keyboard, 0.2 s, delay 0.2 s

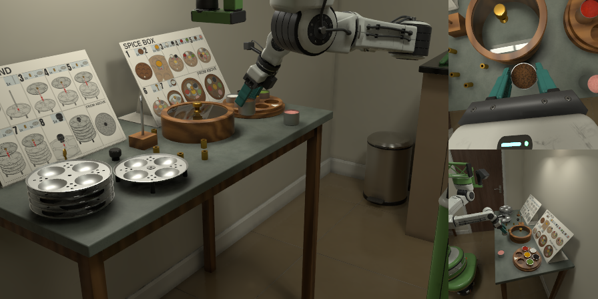R 56 425 1554, -45 83 32, 58 0 82, 51. Base. Camera 546, -1 35 94, 100 2 0

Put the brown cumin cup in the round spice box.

> d11 r2 w44 e3 x10
